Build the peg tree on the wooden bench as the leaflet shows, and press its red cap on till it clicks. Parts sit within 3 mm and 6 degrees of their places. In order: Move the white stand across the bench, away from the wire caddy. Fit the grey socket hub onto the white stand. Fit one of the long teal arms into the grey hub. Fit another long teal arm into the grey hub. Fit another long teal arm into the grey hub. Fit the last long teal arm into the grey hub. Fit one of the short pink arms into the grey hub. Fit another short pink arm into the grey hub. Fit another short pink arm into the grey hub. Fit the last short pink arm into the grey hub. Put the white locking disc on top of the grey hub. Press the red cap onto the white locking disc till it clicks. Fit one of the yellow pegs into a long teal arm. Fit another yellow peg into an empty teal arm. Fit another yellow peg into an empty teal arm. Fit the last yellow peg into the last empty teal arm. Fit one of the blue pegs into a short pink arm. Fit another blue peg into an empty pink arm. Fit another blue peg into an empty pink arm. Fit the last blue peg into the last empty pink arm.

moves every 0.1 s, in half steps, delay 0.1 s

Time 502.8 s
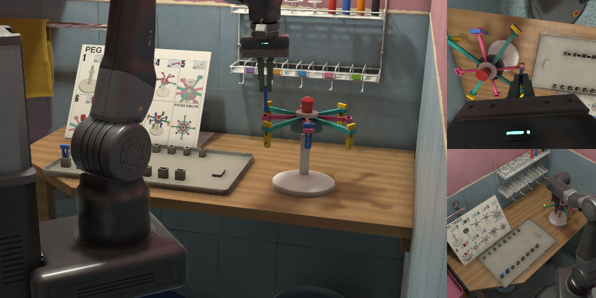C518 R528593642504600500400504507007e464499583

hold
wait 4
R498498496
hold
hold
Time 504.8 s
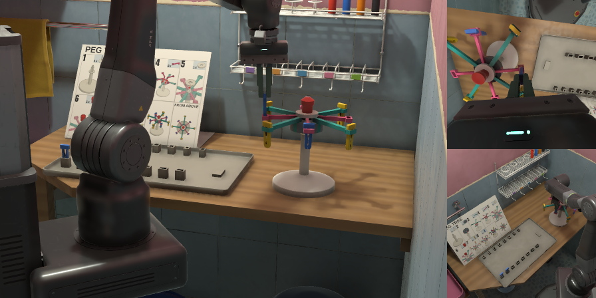C518 R527597642505600499400505507007e465499584

R501510498
R498510499
R499510497
R499510497
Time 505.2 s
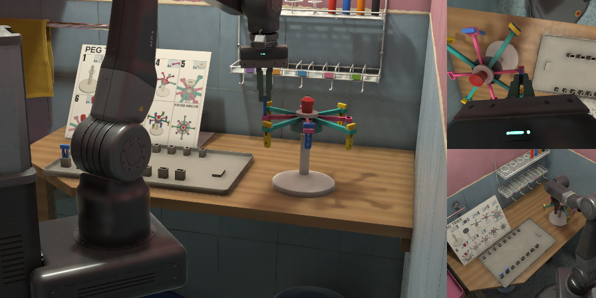C518 R528600642505600499400505507007e465500585

R501510498
R500510500
R499510497
R499510497
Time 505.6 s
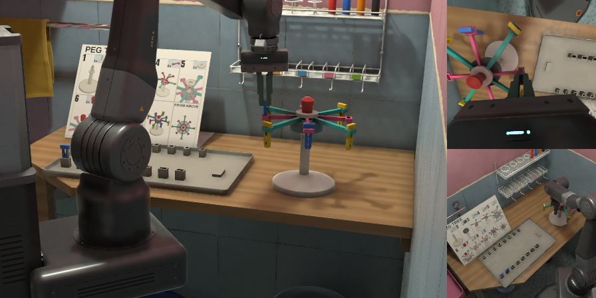C518 R528602642505600499400505507007e466500586

R499510497
R500510500
R500510500
R499510497
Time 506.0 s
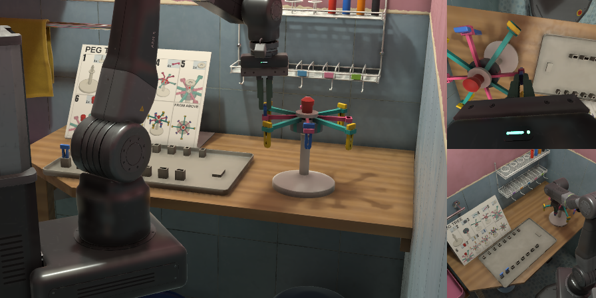C518 R528605642505600499400505507007e467500587

R499510497
R499510497
R499510497
R498506499
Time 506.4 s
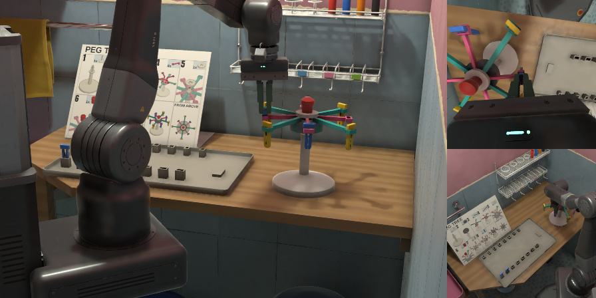C518 R528607642505600499400505507007e467501588

R500502500
hold
hold
R499498497500500500517
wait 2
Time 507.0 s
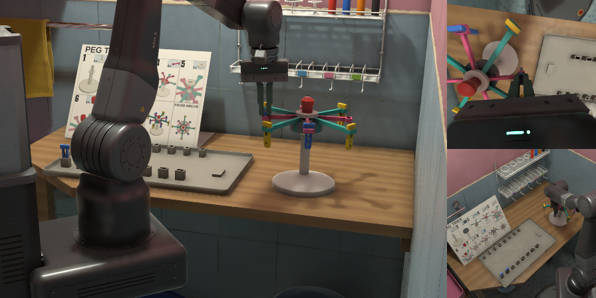C518 R528608642505600499400505507007e468501588

hold
hold
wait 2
R498488499
R497474498
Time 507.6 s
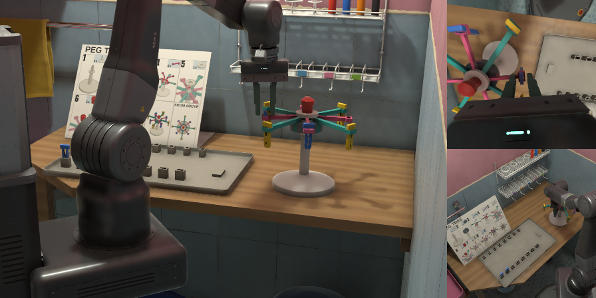C518 R528607642505600499400505507024e467501588

R483458501502496501500
R464446506502492501500
R432450513500484500500
R403464519500476500500
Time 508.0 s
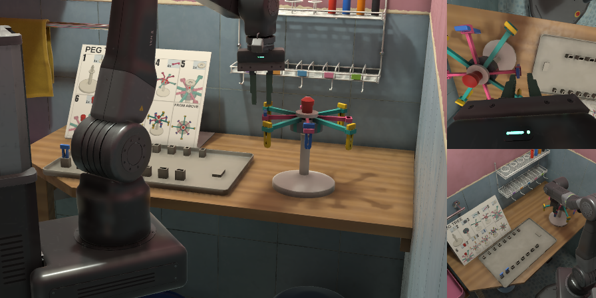C518 R522598643504600500400504502024e461498582

R386480520499470502500
R382494523499466502500
R382504523501462503500
R382510523501460503500
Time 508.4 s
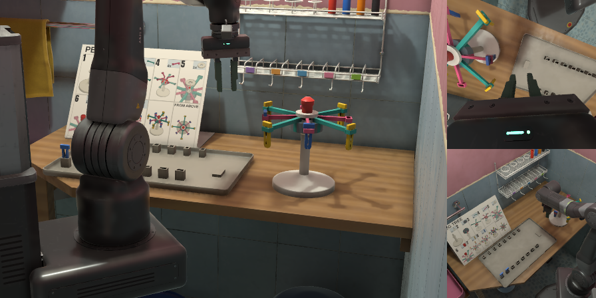C518 R498595648504600500402504479024e452496575

R382516523501458503500
R381520525501456503500
R382524523500456504500
R382528523500456504500
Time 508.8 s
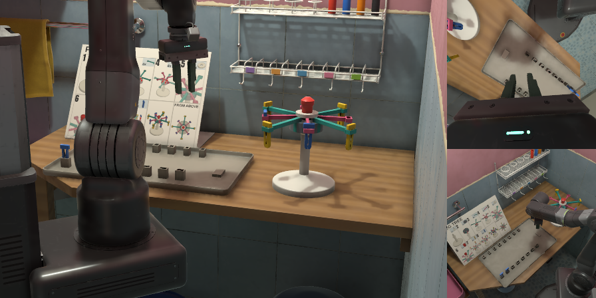C518 R472598653503600501414504449024e448496574

R385532522498454503500
R385534522499454502500
R387540521501456503500
R389544522500458504500
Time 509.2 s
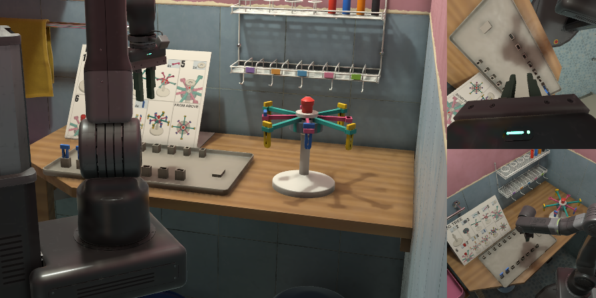C518 R447605658502600501436502423024e443497580

R392550522498462503500
R393554520499464502500
R400562520501468503500
R408568518501472503500
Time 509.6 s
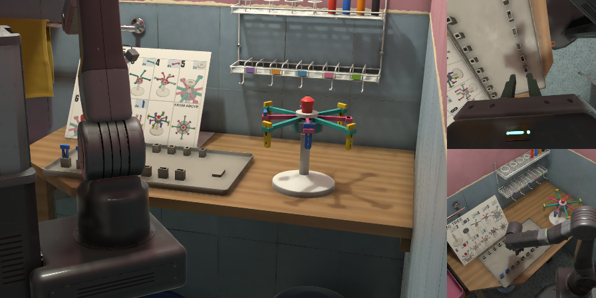C518 R424616663501600500460501408024e434501592

R429570514499478502500
R453568509499486502500
R474554505501494503500
R490538501
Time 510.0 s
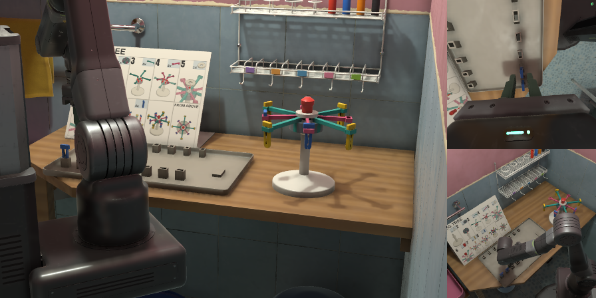C518 R410631665501600499473500404024e425507603

R498520499
hold
hold
hold
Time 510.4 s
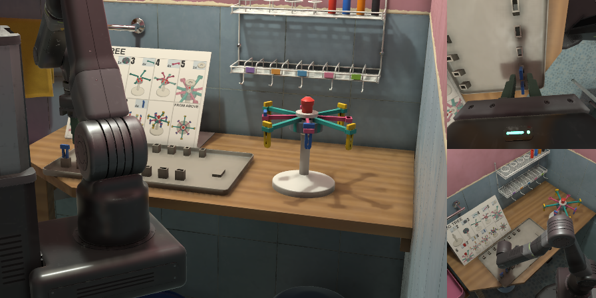C518 R409634666500600500473500404024e424508604

hold
hold
R503500499
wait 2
R503510499
R503522499
R501526498
R501522498500498500476
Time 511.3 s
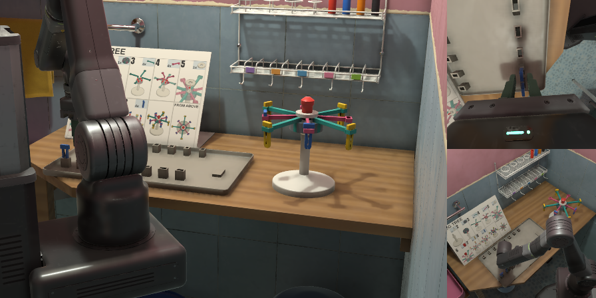C518 R409637666500600500473500404024e423509606

hold
hold
hold
R501500498
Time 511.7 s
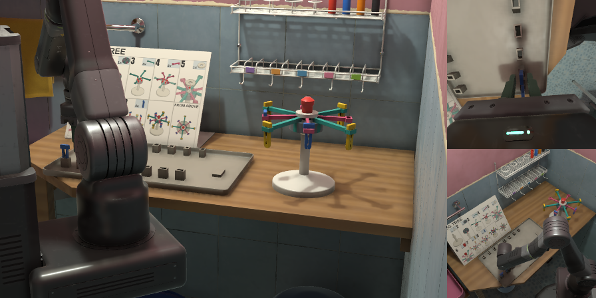C518 R409640666500600500474500403018e422510608

hold
hold
R501498498
R501490498
R502466501
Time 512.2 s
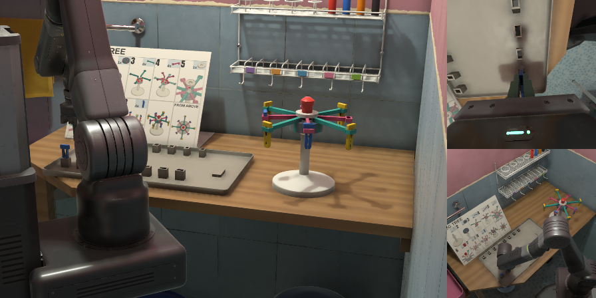C518 R409639666500600500474500403007e422509607

R504442500
R514422499
R530414497
R557412499499498502500
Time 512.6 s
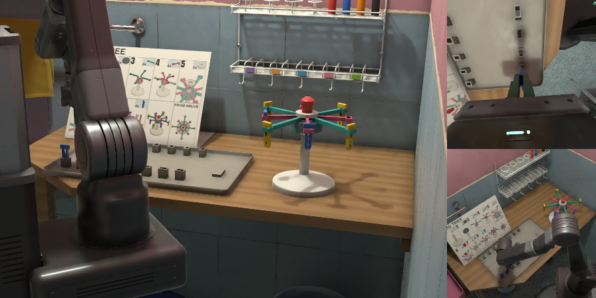C518 R412624666500600500474500403007e429504598

R582414500497496501500
R599424498498496499500
R608434499499496497500
R612444499498496499500
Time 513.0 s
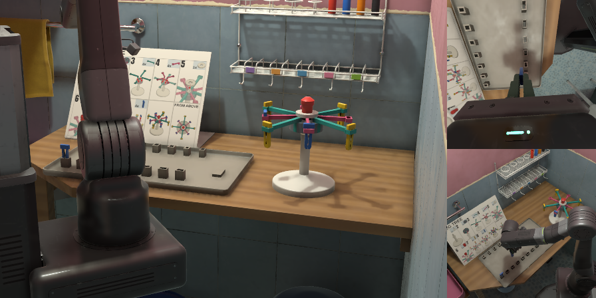C518 R429609666499600500476499403007e437500590

R615450498498494499500
R619456499
R621460500499496497500
R621464500498494499500
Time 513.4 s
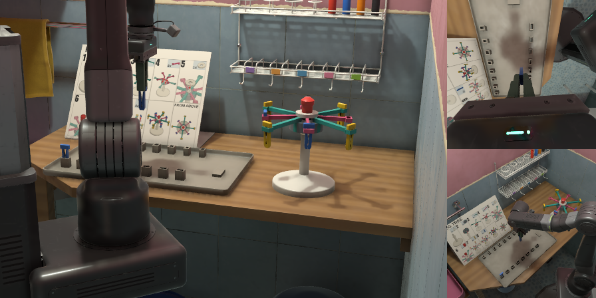C518 R457597666499600499480499402007e446498584

R622468498498494499500
R624470499498494499500
R624472499499494497500
R624476499499494497500
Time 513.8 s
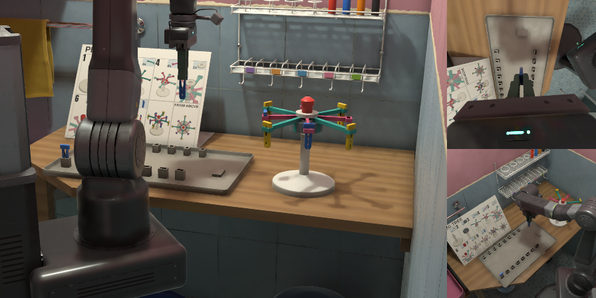C518 R483590666499600498485498401007e453499586

R625480497498494499500
R625482497498494499500
R627486498498494499500
R625488497
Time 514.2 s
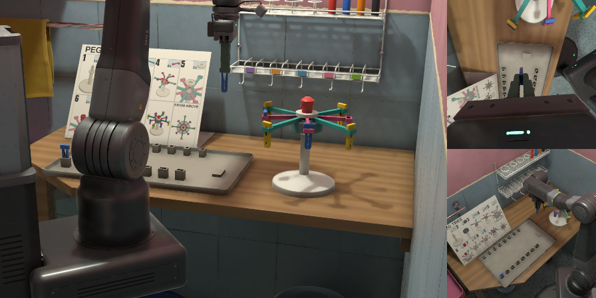C518 R510586666499600497489497401007e462501593

R624492499499496497500
R624494499499496497500
R622500498500496500500
R616508497500496500500
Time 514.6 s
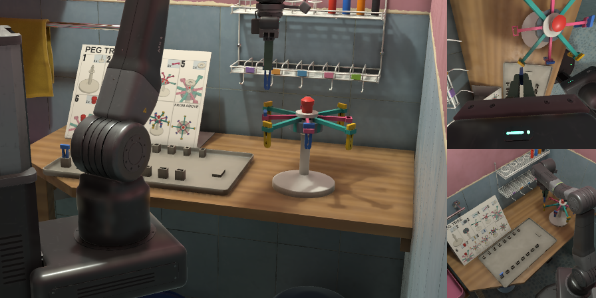C518 R534585666499600496492496400007e471506600

R603516496
R574524497
R544530496
R520528498
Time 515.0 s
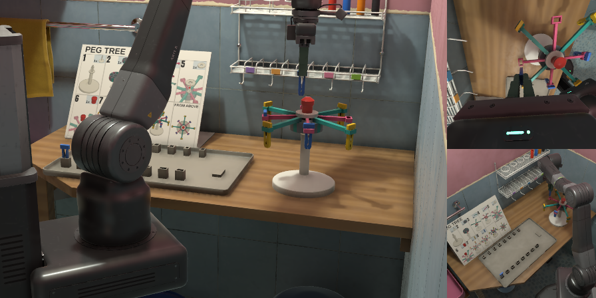C518 R553589666499600496493496400007e485513607

R505520499
R498514499
R497508498
R498504499
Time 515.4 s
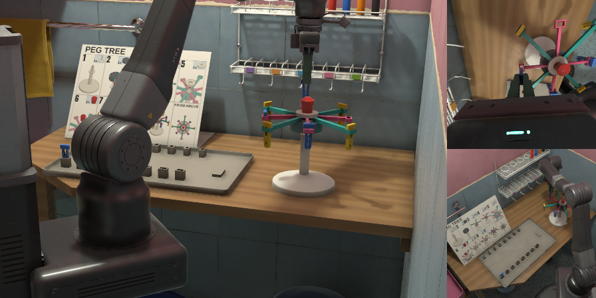C518 R555594666499600496493496400007e487515609

hold
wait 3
R498498496
R496498495
hold
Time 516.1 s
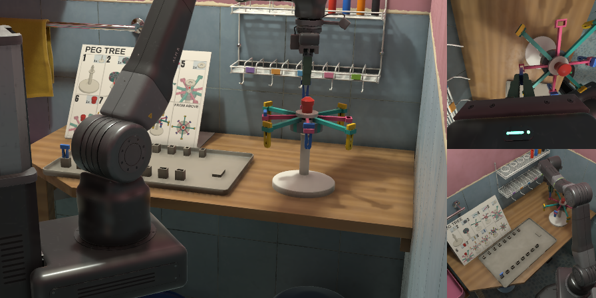C518 R555594666499600496493496400007e487515609

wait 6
R499500497
R499504497
R499508497
R499510497
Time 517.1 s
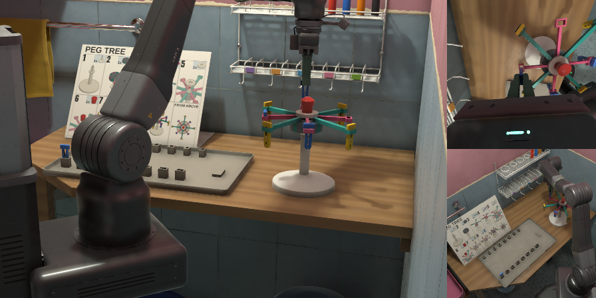C518 R555595666499600496493496400007e487515609

R499510497
R499510497
R499510497
R498510496
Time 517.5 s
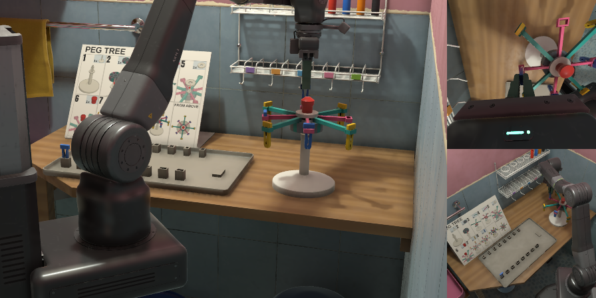C518 R555597666499600496493496400007e487516609

R498510496
R499508497
R499510497
R499510497
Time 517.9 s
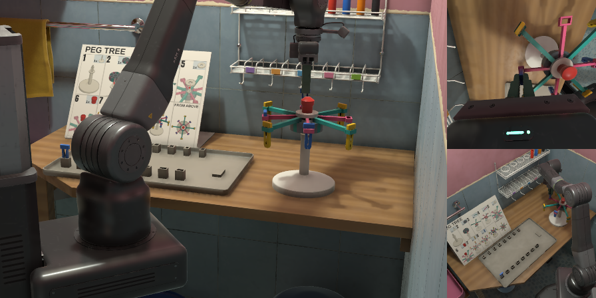C518 R555600666499600496493496400007e487516609

R499510497
R499508497
R499508497
R498510496
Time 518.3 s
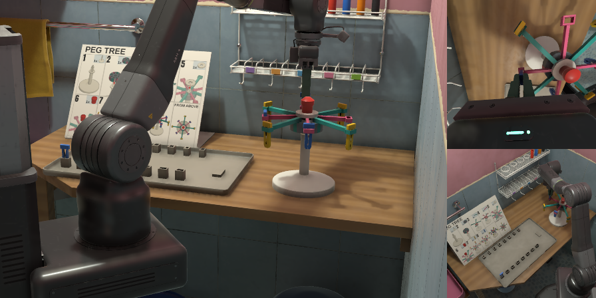C518 R555602666499600496493496400007e488516610

R498510496
R499508497
R499510497
R499510497
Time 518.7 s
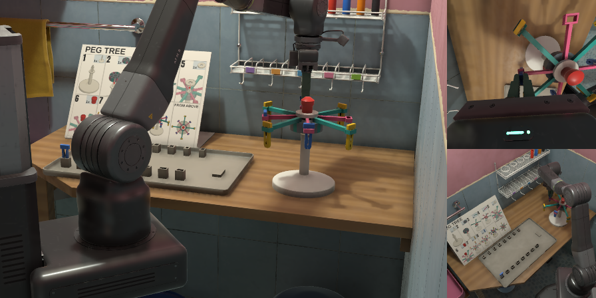C518 R555605665499600496493496400007e488517610

R499510497
R499510497
hold
hold
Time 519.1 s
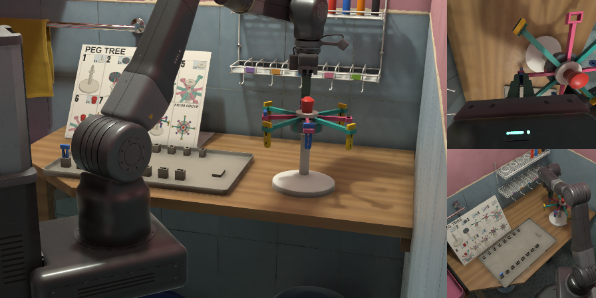C518 R555607665499600496493496400007e489517611

hold
R498498499500500500517
hold
R499500497
hold
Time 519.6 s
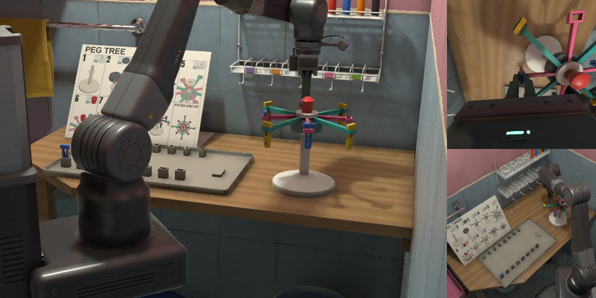C518 R555607665499600496493496400024e489517611

hold
hold
R498492499
R498480499
R489468498
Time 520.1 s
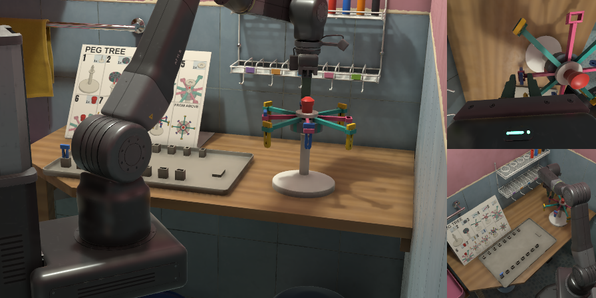C518 R555606665499600496493496400024e488517611

R469458498
R440454499
R407464500503502499500
R383476501502504501500
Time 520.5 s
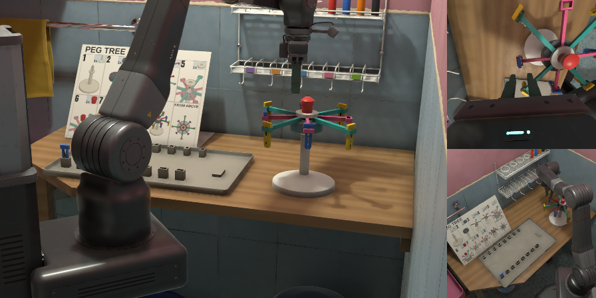C518 R546598666500600496493496400024e483513608

R374486500500504500500
R373492502500504500500
R373498502502504501500
R374502500502504501500
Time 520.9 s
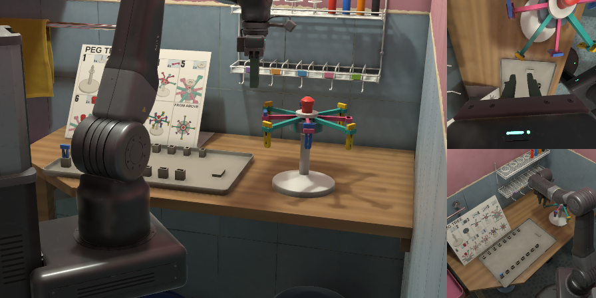C518 R519596666500600497490497401024e468505600

R374506500502506501500
R373508502502506501500
R373510502502506501500
R375512503
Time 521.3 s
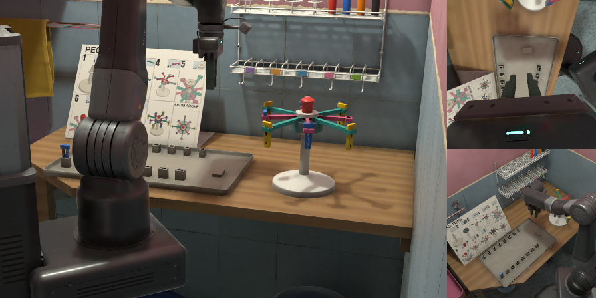C518 R488598667500600498485498401024e454500591

R376516501501504503500
R376518501501506503500
R376520501502506501500
R375522503502506501500
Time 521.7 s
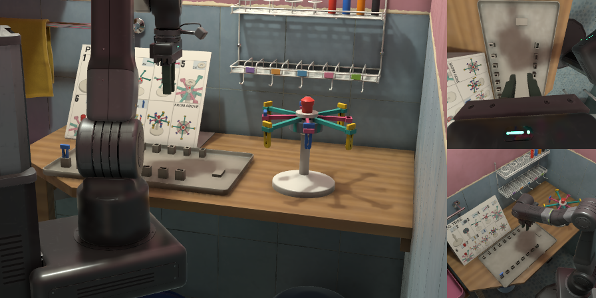C518 R461602667500600499481499402024e447499588

R375526503502506501500
R378530502501506503500
R380534503501504503500
R382538502502504501500
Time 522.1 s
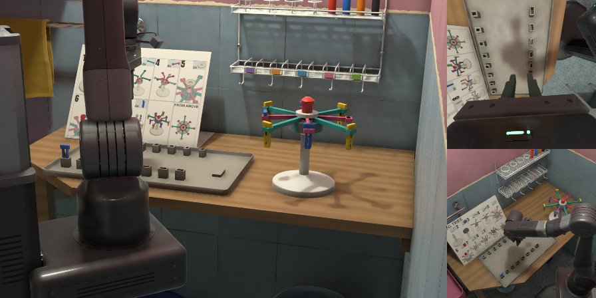C518 R434609668500600499477499403024e439500590

R382544502502504501500
R387550503501504503500
R393558504501504503500
R405566504
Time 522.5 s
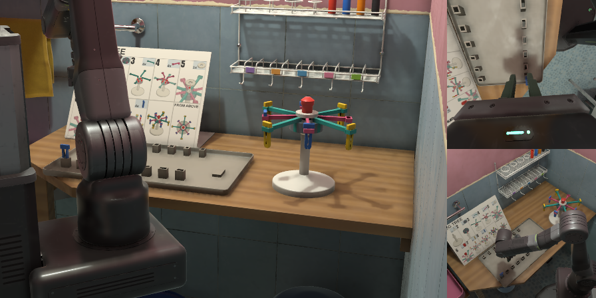C518 R412618668500600500475500403024e431503595

R429568502502502501500
R455562501
R478548501
R493530500
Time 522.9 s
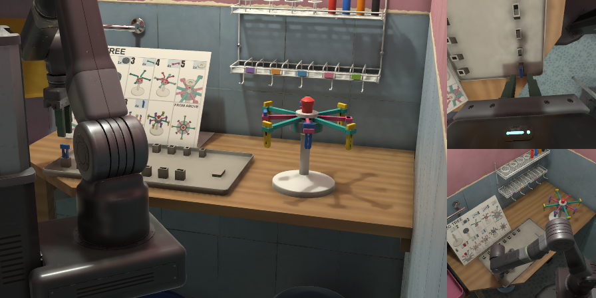C518 R398631669501600500474501404024e420508604

R502512501
hold
hold
hold
hold
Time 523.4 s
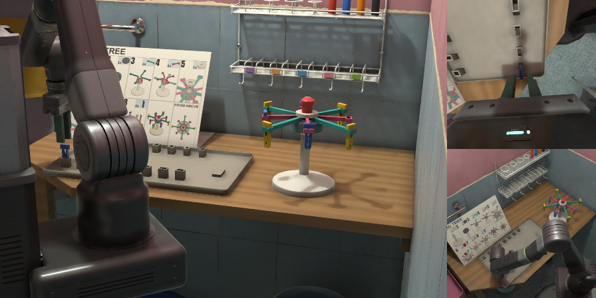C518 R398634669500600501474501404024e418510606

hold
R503500499
R504500500
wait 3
R501512498
